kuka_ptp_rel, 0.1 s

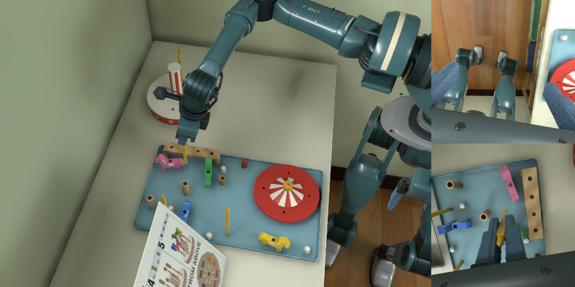R joints 69 102 -75 100 -101 79 73, 320 -617 977, 6 -24 -97, -96 -29 1, 7. L joints 100 8 -86 102 -79 94 -85, 349 -47 1060, 0 0 -100, 0 -100 0, 110. Torso joints 416. Base. Camera 877 -272 1870, -53 -24 -82, -40 91 -1

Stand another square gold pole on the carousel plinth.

R: PTP_REL {A1 -0.50, A2 2.77, A3 -1.28, A4 -1.54, A5 1.53, A6 -2.30, A7 -3.54}
R: GRIP(0.2)
